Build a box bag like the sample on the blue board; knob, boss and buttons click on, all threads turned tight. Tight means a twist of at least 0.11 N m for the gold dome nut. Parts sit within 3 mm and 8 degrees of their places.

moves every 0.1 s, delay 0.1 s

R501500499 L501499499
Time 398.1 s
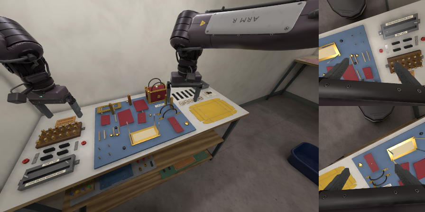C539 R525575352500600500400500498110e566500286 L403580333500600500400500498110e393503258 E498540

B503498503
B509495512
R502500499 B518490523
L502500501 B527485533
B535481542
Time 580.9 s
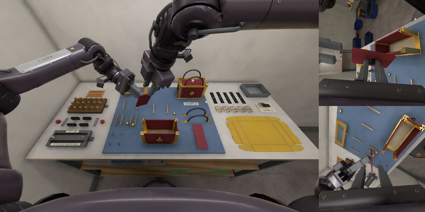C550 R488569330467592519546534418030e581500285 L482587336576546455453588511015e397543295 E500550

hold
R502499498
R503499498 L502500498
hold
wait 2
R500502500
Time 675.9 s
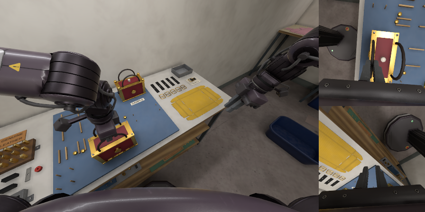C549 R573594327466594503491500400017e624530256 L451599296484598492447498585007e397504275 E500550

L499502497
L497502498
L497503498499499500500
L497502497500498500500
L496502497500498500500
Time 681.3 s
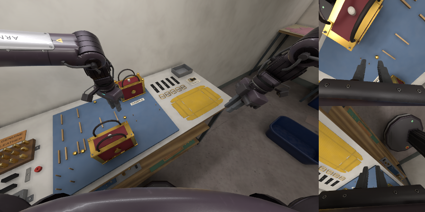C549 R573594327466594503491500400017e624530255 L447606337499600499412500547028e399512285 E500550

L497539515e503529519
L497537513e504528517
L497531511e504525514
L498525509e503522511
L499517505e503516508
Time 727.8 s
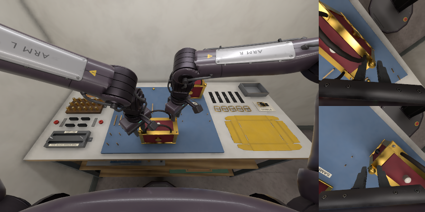C550 R518612327500600500431500427024e583521299 L477612308500600500431500427024e420498286 E500550

R499495499500449500500 L500495499500449500500
R499491499500445500500 L500491499500445500500
R500489499500445500500e496484493 L500489499500444500500e491506501
R500489498500444500500e495483492 L500489499500444500500e493504501
R500489498500444500500e495484493 L500489499500445500500e493505501
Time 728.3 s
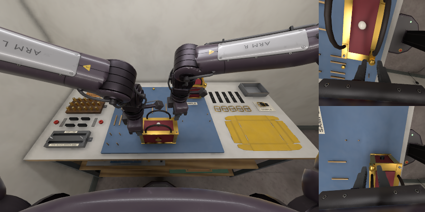C550 R518608327500600500532500405024e581512295 L477608308500600500532500405024e414502287 E500550

R500489499500444500500e494485492 L500489499500445500500e494505502
R500491499500445500500e494486493 L500492499500444500500e495506503
R500496499500445500500e493488494 L500496499500444500500e496508505
R500499499500444500500e493490494 L500499499500444500500e497509506
R500499499500444500500 L500500499500444500500
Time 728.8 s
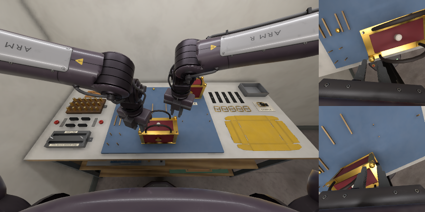C549 R518605327500600500598500482024e578504291 L477605308501600500599499483024e411506288 E500550

R500499499500444500500 L500500499500445500500
R500500499500444500500e490489493 L500500499500445501500e500506506
R501502499500445500500e493493497 L500502499500444501500
R501506499500445500500e497501502 L501506499500444500500
R500510499500444500500e500508507 L501509499500444500500
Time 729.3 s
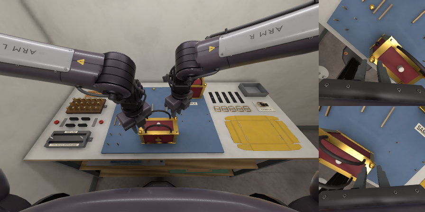C549 R518606327500600500563500578024e574500289 L477606309500600500562500578024e409511292 E500550

R500511499500444500500e500508507 L500510499500445500500
R500510499500445500500e499506506 L500510499500445500500
R500510499500445500500e501509508 L500510498500444500500
R500508498500444500500e500507506 L500508498500444500500
R501504499500444500500e500505504 L501504499500445500500e501504502
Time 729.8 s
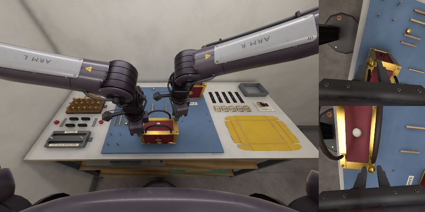C550 R518612327500600500472500596024e575504291 L477611308500600500471500596024e409517295 E500550

R501501499500457500500e499502502 L500501499500457500500e503496499
R500499499500480500500 L500500499500480500500
R500499498 L500500498500495500500
hold
hold
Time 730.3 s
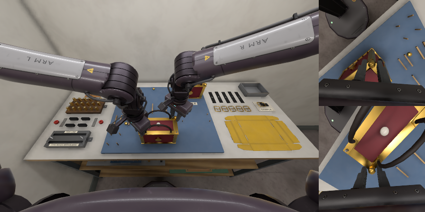C549 R518612327500600500429500570024e574504292 L477612308500600500429500570024e409517295 E500550

R500499499500500500476 L501499499500501500476
R500499499500504500500 L501499499500504500500
R500500499500524500500 L500499499500524500500
R501501499500545500500 L500500499500545500500e503493498
R501500499500554500500 L500500499500554500500
R501500499500556500500 L500500499500556500500e504492497
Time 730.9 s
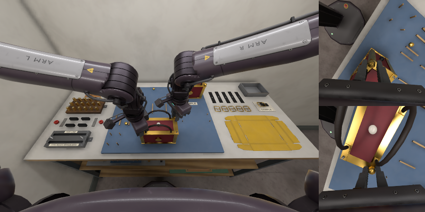C549 R518612327500600500458500591017e576507293 L477612308500600500458500591017e410515295 E500550

R501500499500556500500 L500500499500555500500
R501500499501556500500 L500500499501555500500e504491497
R501500499501556500500 L500500499501556500500
R501500499500556500500e504510505 L500500499500556500500e505491497
R500500499500555500500 L500500499500556500500
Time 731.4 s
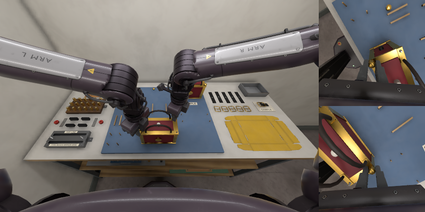C550 R518612327500600500560500580017e580514296 L477612308500600500560500580016e412511293 E500550

R500500498500555500500 L500500499501556500500
R500500498500556500500 L500500499500556500500e505491496
R500500498500556500500e501507503 L500500499500555499500
R500500498500555500500e498499500 L500500499500555499500
R500500498500555500500 L500500499501556499500
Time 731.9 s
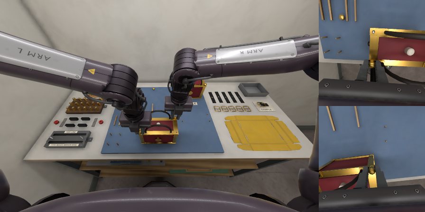C550 R518613327500600500597500475017e582519298 L477613308500600500597500476016e415504289 E500550

R500500498500556500500e498500501 L500500499501556500500e508491495
R499500498500556500500e497497500 L500500499500556500500
R499500498500555500500 L500500499500556500500
R499500499500555500500e498501501 L500500499500556500500e509491496
R499500499500556500500 L500500499500556500500e504497499
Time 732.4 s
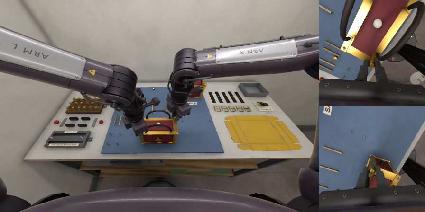C549 R518612327500600500535500406017e583520298 L477612308500600500535500406016e418500287 E500550

R499500499500556500500e499500501 L500500499500555500500
R499500499500556500500e498499500 L500500499500555500500e503498500
R499500499500552500510 L500500499500552500510e498505504
R499500499500532500507 L500500499500532500508
L500500499500511499500
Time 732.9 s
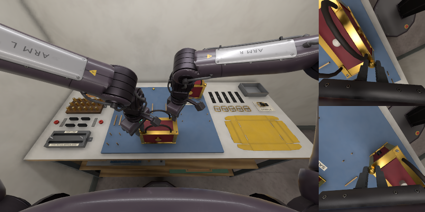C549 R518612327500600500436500423017e582520298 L477612309500600500436500423016e419499287 E500550

hold
R499500500500500500500
hold
R500499499501496500500 L500499499500496500500
R500498498501476500500 L500498498500476500500
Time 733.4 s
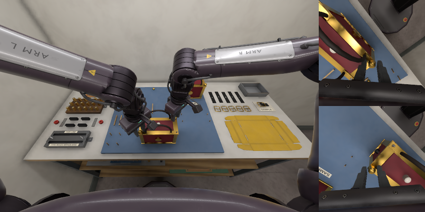C550 R518613327500600500430500429024e583520298 L477613308500600500430500429024e419499286 E500550

R500496498500455500500e496490497 L500497498500455501500
R500493499500446500500e495485495 L500494499500446501500
R500490499500444500500e495484493 L500490500500444500500
R500489499500444500500e495485493 L500489499500444500500
R500489499500445500500e495485493 L500489498500444500500
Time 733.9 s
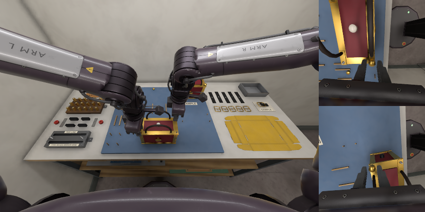C550 R518610327500600500500500400024e581514296 L477610308500600500500500400024e415502288 E500550

R500489499500445500500e494485493 L500489499500444500500
R501490499500444500500e494486492 L500490499500445500500
R500493499500444500500e493487493 L500493499500445501500
R500497499500445500500e492489495 L500497499500444501500
R500499499500444500500 L500500499500444500500
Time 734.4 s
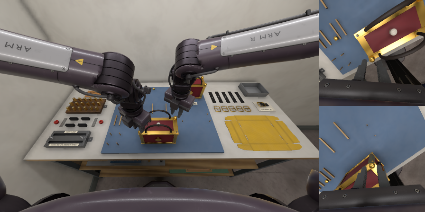C549 R518605327500600500592500462024e578505291 L477605308500600500592500462024e411506289 E500550

R500500499500444500500 L500500499500445500500
R500500499500445500500e491489493 L501499499500445500500e499507505
R501500499500445500500e494493496 L500500499500444500500
R501503498501444500500 L500504499500444500500
R500508498500444501500e500506506 L500509499500444500500
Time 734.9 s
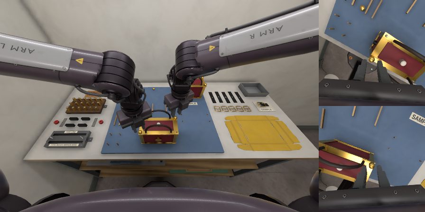C550 R518605327500600500584500554024e575500288 L477605308500600500584500554024e409510291 E500550

R500510499500445500500e500508508 L501510499500445500500
R501511500500445500500e499508507 L501510499500445501500
R500510499500444500500e500510508 L500510499500444501500
R500509499500444500500e499508507 L500510498500444500500
R500506498500444500500e499506505 L500506498500444500500e501502502
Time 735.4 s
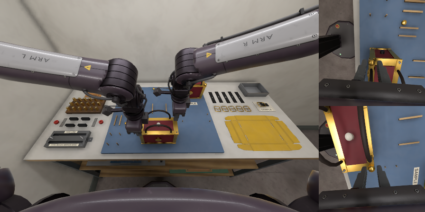C550 R518610327500600500493500600024e575504291 L477610308500600500493500600024e409517295 E500550

R500503498500448500500e498502502 L500502498500448500500e503496499
R501500499500468500500 L500500499500469500500
R501499499 L501500499500489500500
hold
hold
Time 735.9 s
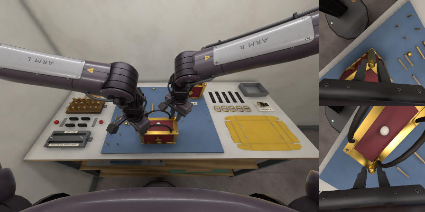C549 R518612327500600500429500571024e574504292 L477612308500600500429500570024e409517296 E500550

R500500499500500500476 L500499499500501500476
R500499499500504500500 L499499498500505499500
R500499499500524500500 L499499498500524499500
R500500498501545500500 L500500499500545500500e504492498
R500501499501554500500 L500500499501554501500
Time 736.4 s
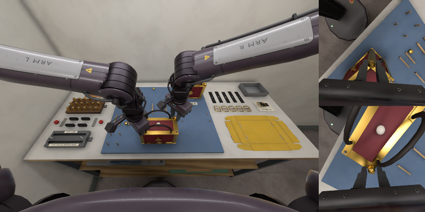C549 R519612327500600500450501586017e576506293 L477612308501600500449501586017e409516295 E500550

R500500499500555501500 L500500499501555500500
R500500499500556501500e507512506 L500500499500556500500e505492498
R500500499500556500500 L501500499500556500500
R500500499500555500500 L500500499501556500500e506491497
R500500499500556500500 L500500499501556500500
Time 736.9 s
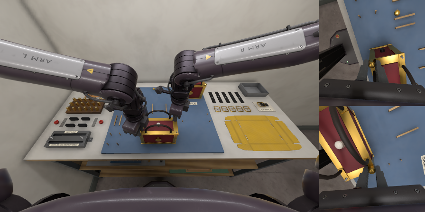C549 R518613327500600500551500586016e580513296 L477613308500600500551500586017e411511293 E500550

R500500499500556500500 L500500498500556500500
R500501499500555500500e503511505 L500500498500556500500e506491496
R500501499501556500500 L500500498500555500500
R500501499501556500500 L500500498500555500500
R500501499500556500500e499503502 L500500498500556500500e506491496
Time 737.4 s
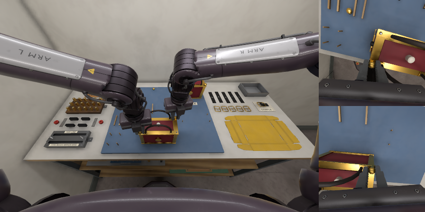C549 R518612327500600500600500496016e583520298 L477612309500600500600500497017e414506291 E500550

R500501499500555500500e497499501 L500500498500556500500
R500501499500555500500e499503502 L500500498500556499500
R500501499500556500500e498500501 L500500498500556499500
R500501499500556500500 L500500498500556500500
R500501499500555500500e498501501 L499500498500556500500e509491495
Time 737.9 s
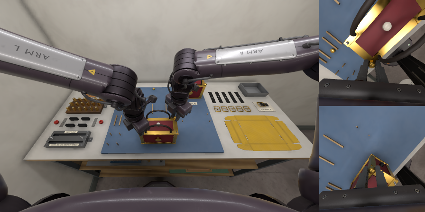C549 R518613327500600500554500416016e582519298 L477613309500600500554500416017e417502288 E500550

R500501499500555500500e497498500 L499501499500555500500
R500501499500556500500 L499501499500555500500e502500500
R500501499500556500500e499501501 L499501499500556500500
R500501499500552500510e498498500 L499501499501552500510e498504504
R500501499500532500507 L499501499501532500507
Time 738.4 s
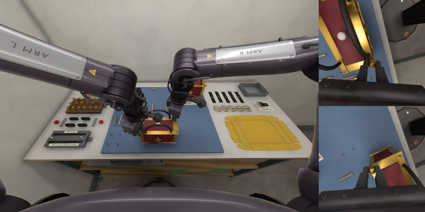C549 R518612327500600500452500412016e583520298 L477612308500600500452500412017e420498286 E500550

R500501499500511500500
hold
hold
hold
R500499499500495500500 L500499499500496500500
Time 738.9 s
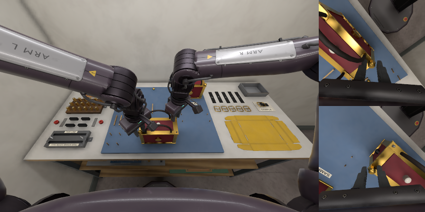C549 R518613327500600500429500430023e583520298 L477613308500600500429500430024e419499287 E500550

R500498499500476500500 L500498499500476500500
R499496499500455500500e495490497 L500496499500455500500
R499493499500446500500e494485495 L501493499500446500500
R500490499501445500500e495485494 L500490499500445500500
R500489498501444500500e495485493 L500489499500445500500
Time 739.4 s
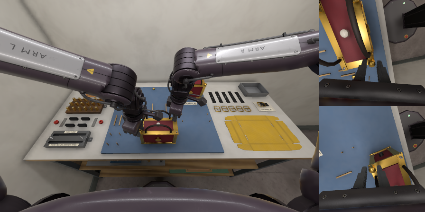C550 R518611327500600500489500401023e581514296 L477611308500600500489500401024e415502288 E500550

R500489498500444500500e494485493 L500489499500444500500
R500488499500444500500e493485493 L500489499500444500500
R500489500500445500500e493485492 L500490499500444500500
R500494499500445500500e493487493 L500494499500444500500
R500498499500444500500e492489494 L500498499500445500500
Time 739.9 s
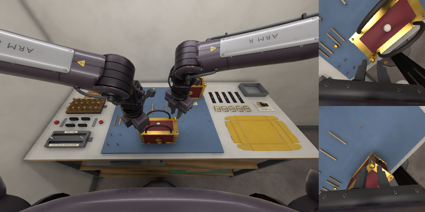C549 R518606327500600500576500434023e579507292 L477605308500600500576500435024e412505288 E500550

R500499499500444500500 L500499499500445500500
R500499499501444500500 L500500499500444500500
R500500499501444500500e491489494 L501500499500444500500
R501501498500445500500e495495498 L501500499500445500500
R501504498500445500500e498502503 L500504499500444500500
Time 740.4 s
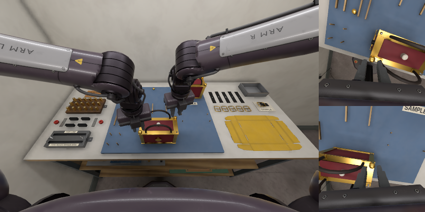C550 R518605327500600500594500535023e575500288 L477605308501600500594499535024e409510290 E500550

R500508499500445500500e499506506 L500508499500444500500
R500510500500444500500e500510508 L500510499499444500500
R500510499500444500500e499507507 L501510499499445500500
R500510499500444500500e499507507 L501510499500445500500
R501509498500444500500e500509508 L500510498500444500500e502508505
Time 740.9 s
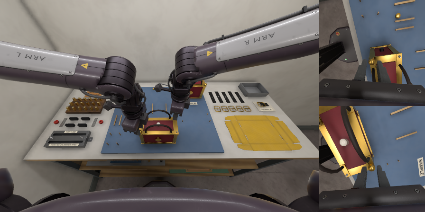C550 R518610327500600500503500600023e575504291 L477610308501600500504500600024e408518295 E500550

R501506498500445500500e499506505 L500507498500444500500e503499501
R500503499500449500500 L500502498500449500500e503498500
R500500499500468500500 L500500498500468500500
R500499499500489500500
hold
